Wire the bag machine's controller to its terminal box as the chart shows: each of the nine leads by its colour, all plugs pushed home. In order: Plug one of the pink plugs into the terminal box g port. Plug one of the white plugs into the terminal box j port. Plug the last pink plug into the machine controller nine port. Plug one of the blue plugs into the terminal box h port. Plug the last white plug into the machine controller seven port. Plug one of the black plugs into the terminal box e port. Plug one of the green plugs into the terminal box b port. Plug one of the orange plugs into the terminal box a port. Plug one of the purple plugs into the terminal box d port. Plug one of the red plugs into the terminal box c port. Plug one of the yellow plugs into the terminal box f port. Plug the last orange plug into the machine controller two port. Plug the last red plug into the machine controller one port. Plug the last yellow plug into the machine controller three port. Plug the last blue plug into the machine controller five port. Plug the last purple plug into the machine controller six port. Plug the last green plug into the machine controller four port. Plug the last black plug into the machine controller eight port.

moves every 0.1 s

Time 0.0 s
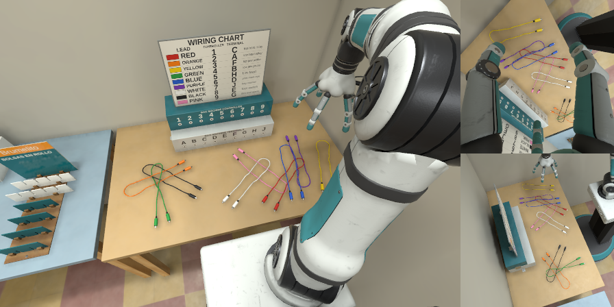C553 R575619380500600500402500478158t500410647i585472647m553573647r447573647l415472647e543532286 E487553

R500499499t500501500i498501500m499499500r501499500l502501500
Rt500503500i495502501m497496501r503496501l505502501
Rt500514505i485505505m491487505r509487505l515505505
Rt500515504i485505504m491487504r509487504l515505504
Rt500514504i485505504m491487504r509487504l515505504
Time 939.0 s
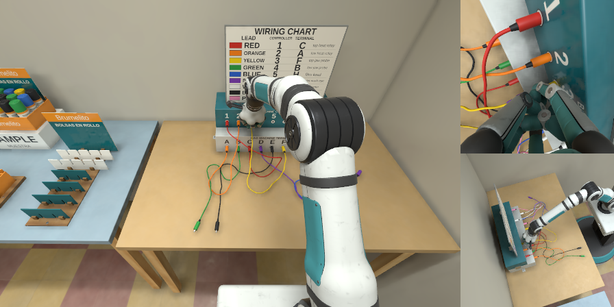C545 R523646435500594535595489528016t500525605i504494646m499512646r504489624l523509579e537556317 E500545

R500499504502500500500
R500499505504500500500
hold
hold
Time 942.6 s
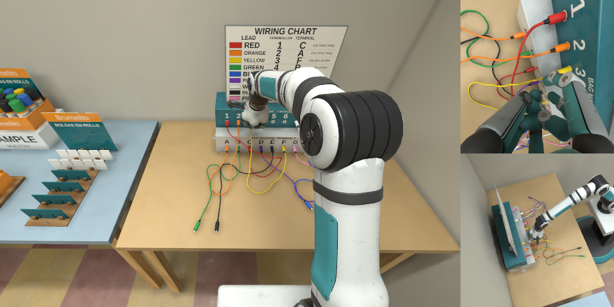C545 R524637418498595530593491535027t500524608i527491647m516523647r504488624l524509578e539547305 E500545

R514491457496480500500
R517495459497476499500
R519497462499474499500
R519499464499473500500t500503494
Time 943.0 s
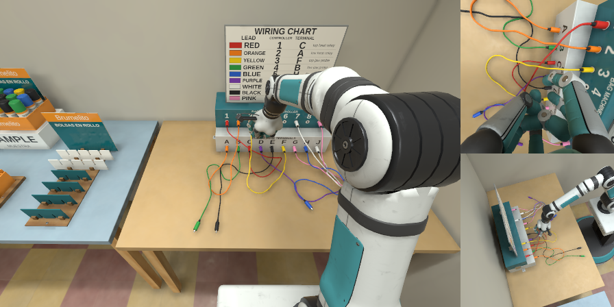C545 R530635401489596526574491566027t500525606i527491647m516523647r504489625l523509579e543540291 E500545

R519500465499472500500
R519502470499471500500t500503494
R519503475499469500500
R520506479499467500500
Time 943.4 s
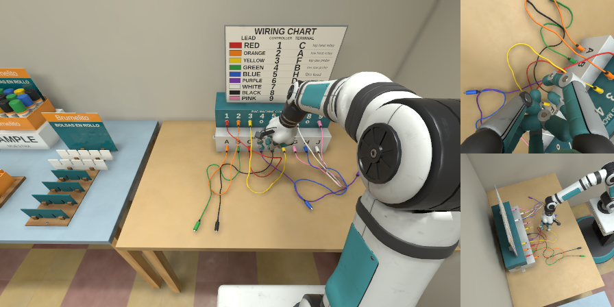C545 R538637389479596518538491592027t500524607i527491647m516523647r504488624l524509579e547537284 E500545

R520507483500466500500
R519508486500466500500t500504493
R518508487500466500500r508495488
R518509487500465499500
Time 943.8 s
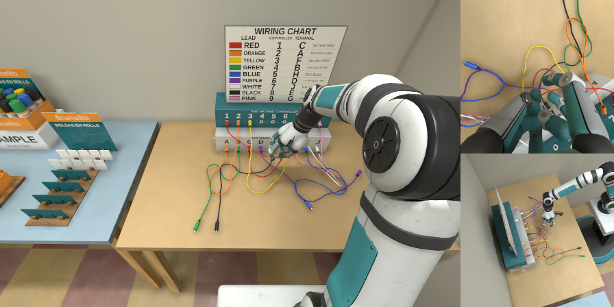C545 R544640383473596507493491599027t500525606i527491647m516523647r504489624l523509579e549538287 E500545

R517509487500465499500
R516509487499466500500t500503494r508494488
R516508487500466500500
R516508487500466500500t500503494
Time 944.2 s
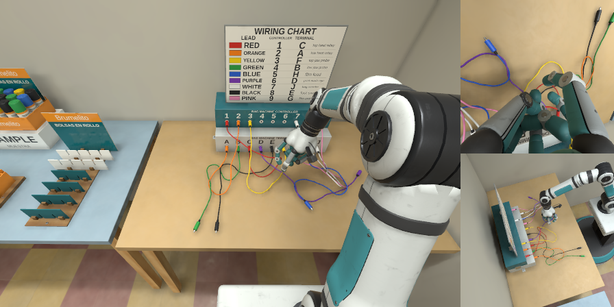C545 R552645376474596491439491579027t500525606i527491647m516523647r504489624l523509579e552540291 E500545

R515508487500466499500
R514510487500466499500
R512510487500465500500
R511512487499465500500
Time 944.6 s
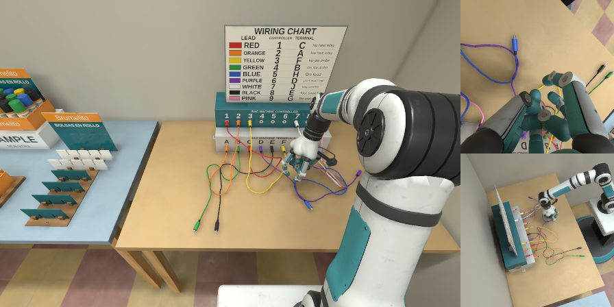C545 R558649371482596479408491537027t500525606i527491647m516523647r504489624l523509579e553542295 E500545

R509515488499466500500
R508518490499466500500
R506520490499466500500
R504522490499467500500
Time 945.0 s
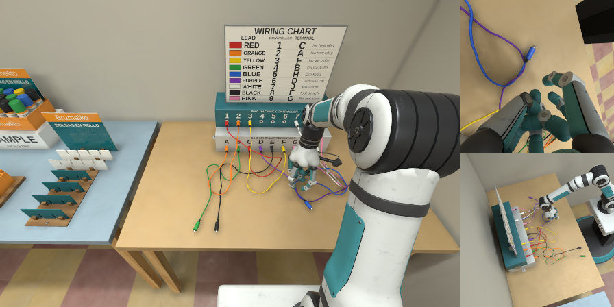C545 R562658366495595471401491486027t500525606i527491647m516523647r504489624l523509579e552543299 E500545

R504522491498468500500
R504521492498470500500
R503518492499474500500
R502513493500480499500
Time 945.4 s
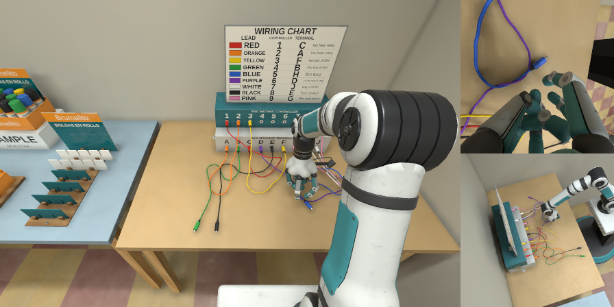C545 R563667363508595469416490447027t500524607i527491647m516523647r504488624l524509578e550545302 E500545

R502509495500487499500
R501504497500493500500
hold
hold
hold
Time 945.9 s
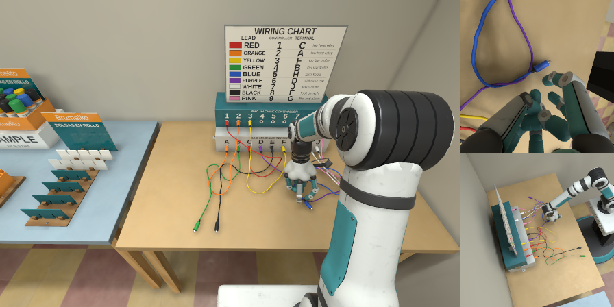C545 R564669362511595470421490439027t500525606i527491647m516523647r504489624l523509579e550545302 E500545

hold
hold
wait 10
R506505502499497500500
R511510505499494499500
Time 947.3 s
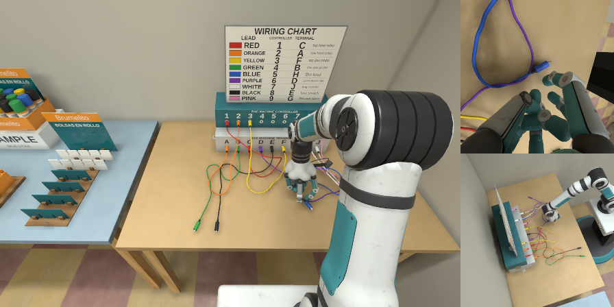C545 R565669363512595469422490438027t500524607i527491647m516523647r504488624l523509579e550546303 E500545

R513514505499493499500
R512515504499493500500
R508514502500495500500
R504511500
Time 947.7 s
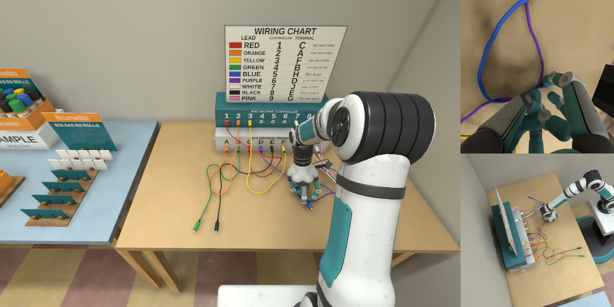C545 R569676365515594469428489431027t500525606i527491647m516523647r504489624l523509579e551549308 E500545

R502507497
R502504496
R502502496
R502500496
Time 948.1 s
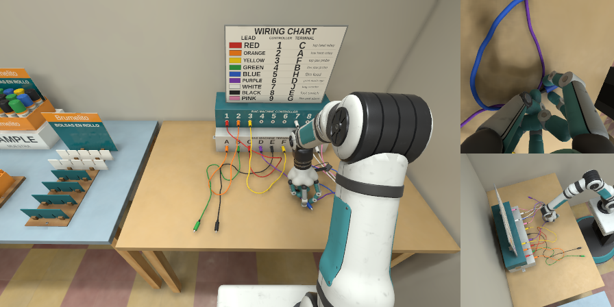C545 R570678364515594470428489431027t500524607i527491647m516523647r504489624l524509579e552550309 E500545

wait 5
R500500499
hold
hold
hold
Ri494502501m496495501
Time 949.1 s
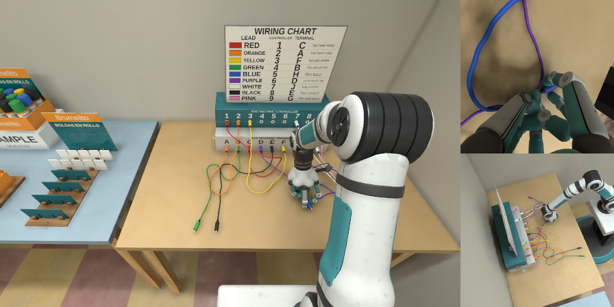C545 R570679363515594470428490431027t500524607i527491647m516523647r504488624l523509579e552549309 E500545

hold
Ri494502501m496495500
Ri494502500m496494500
Ri494502500m496494500
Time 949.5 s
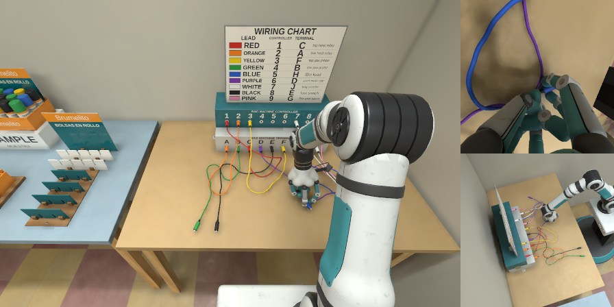C545 R570678363516594470428490431024t500525606i524493649m513519648r504489624l523509579e552549309 E500545

Ri493501500m497494500
Rm497494500
Ri493502500m497494500
hold
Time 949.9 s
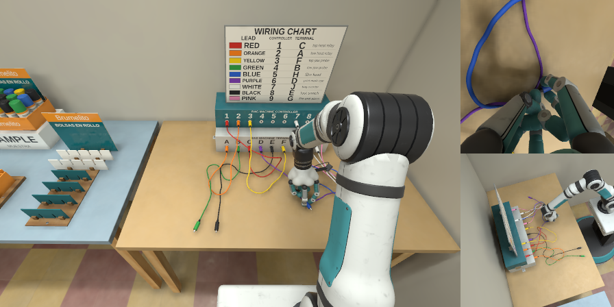C545 R570678363516594469428489431022t500524607i522492651m512517650r504489624l524509579e552549309 E500545

hold
hold
Rm494491496
hold
R501503499
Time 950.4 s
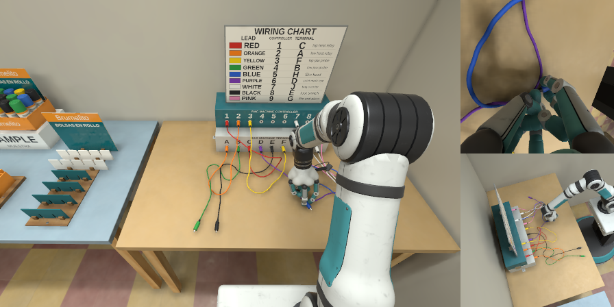C545 R570677363516594469428489431022t500525606i521492652m511516651r504489624l523509579e552549309 E500545

R501502500
R501499500m496492497
R501495500i494503498
R501491499
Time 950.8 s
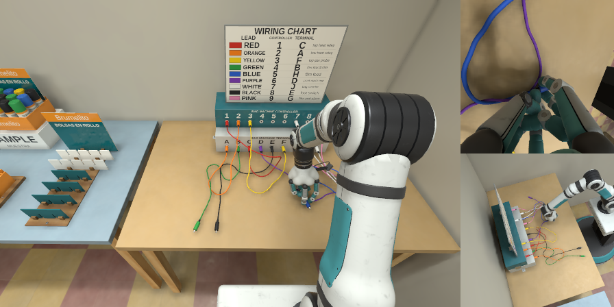C545 R570677363516594469428489431019t500525607i519491651m507514649r504489624l523509579e552549308 E500545

R500489499
R500491499
R501494499
R501497499
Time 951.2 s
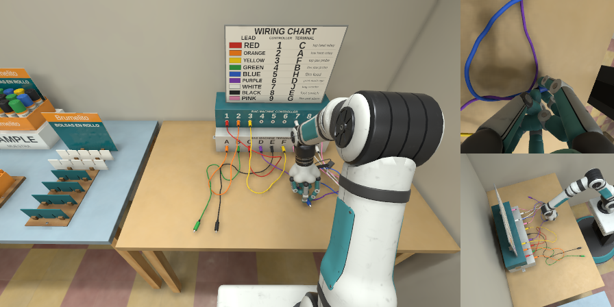C545 R570673363515594470428490431018t500525605i518491651m506513649r504489625l523509579e551547306 E500545

hold
hold
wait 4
R502495492502506501500
R504491485504512502500
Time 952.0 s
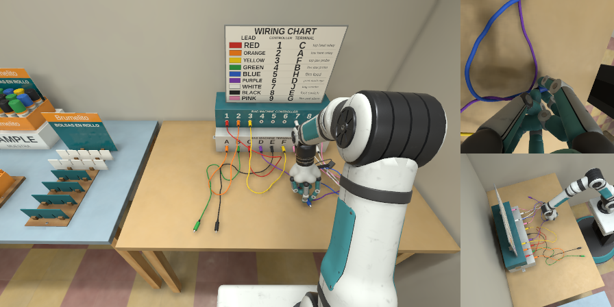C545 R570672362514594470426490434018t500525605i518491651m506513649r504489625l523510579e552546304 E500545

R505489481505515502500
R504490481505518502500
R501491483504521501500
R498493485504523501500
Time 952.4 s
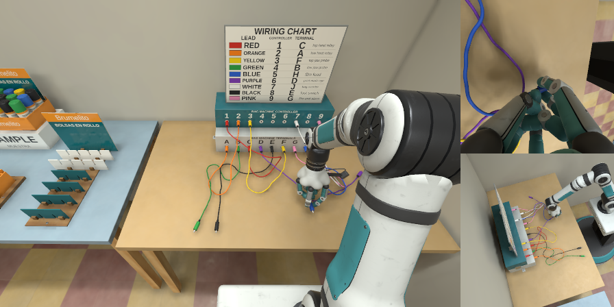C545 R571668355504597475411492455018t500525606i517490651m506513649r504489625l523510579e553541295 E500545

R496495486503525500500
R495496487502526500500
R493496489502526500500
R492497490502526500500
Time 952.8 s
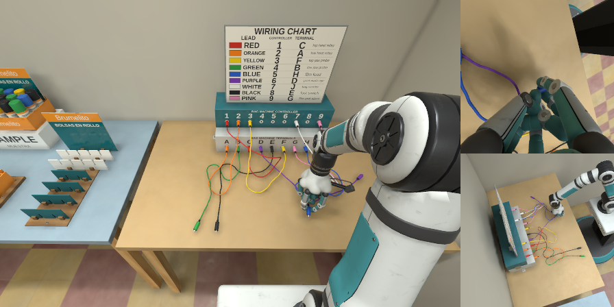C545 R568667350495598479400494492018t500525605i515490650m506514649r504489625l523510579e553539288 E500545

R492497490502526500500
R492497489501527499500
R491497490501527499500
R489498492502526499500
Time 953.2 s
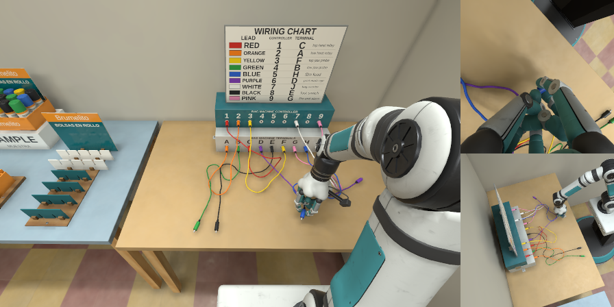C545 R564666346489598485406495533019t500525605i514490650m507514650r504489625l523510579e552537282 E500545

R489499494501526499500
R488498495501526500500
R487499496501525500500
R486499497500525500500
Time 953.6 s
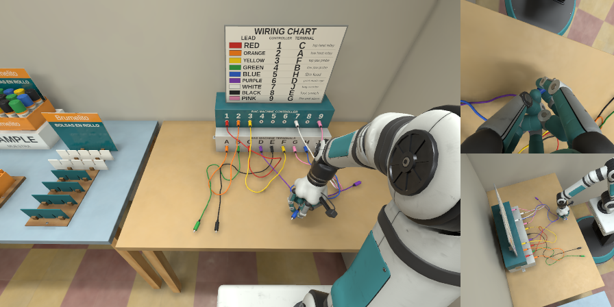C545 R558665344486599492425495566020t500525607i514490650m507515650r504489624l524509579e550535276 E500545

R486499498500525499500
R486499499501525499500
R485499499501525500500
R485499499500525500500
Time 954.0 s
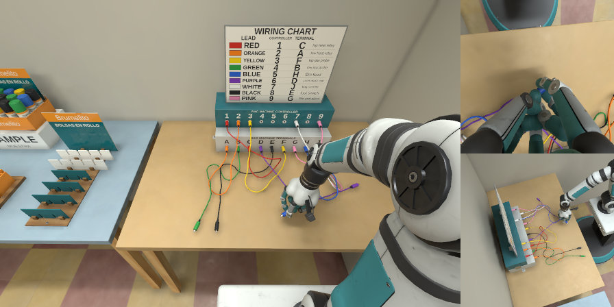C545 R552665344485599498456495590020t500525605i514490650m508515650r504489625l523510579e548534272 E500545

R486499499500525500500
R486500500500526500500
R486500502500526500500
R487500504500526500500
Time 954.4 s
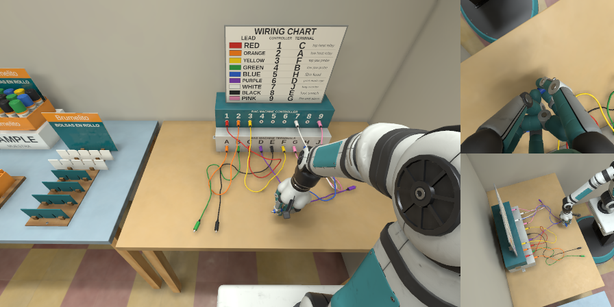C545 R545666345486599503493496600020t500525606i514490650m508515650r504489625l523510579e547534269 E500545

R488500505500526500500
R489501506500526500500
R489501507500526500500
R489501509500526500500
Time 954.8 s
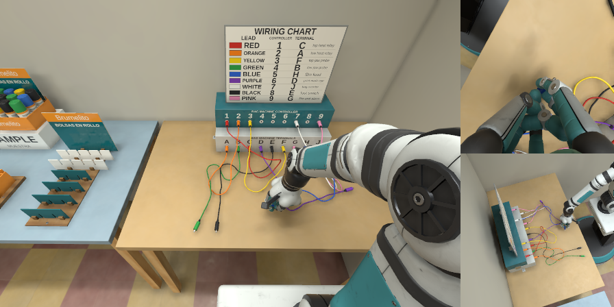C545 R540666348489599508532496595020t500525605i514490650m508515650r504489625l523510579e546534270 E500545

R490501510500526501500
R490501510501526501500
R490502512501525500500
R491503514500523500500
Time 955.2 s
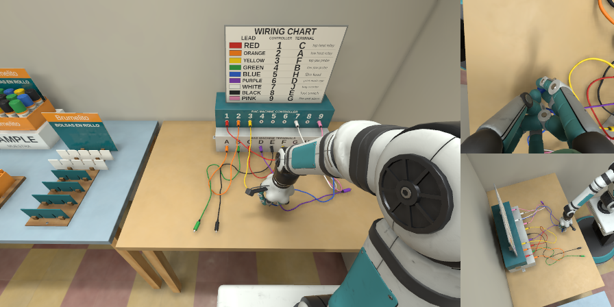C545 R535667354493599512566496575020t500525605i514490650m508515650r504489625l523510579e545534273 E500545

R493503516500521501500
R494503518500519501500
R495503518500516500500
R496503515501512500500
